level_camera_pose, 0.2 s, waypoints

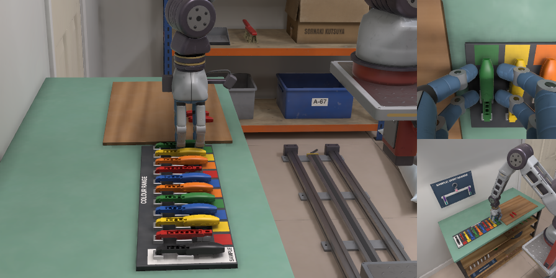R -29 481 1158, 0 100 0, 10 0 -99, 22, tips 19 -18 147, 18 20 146, -18 18 146, -18 -18 147. Base. Camera 511, 1 38 92, 100 -2 0
R493620540500600500510500401022t500500500i500500500m500500500r500500500 B500500500

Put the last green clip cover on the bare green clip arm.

R493619540501600500510500401023i500501501
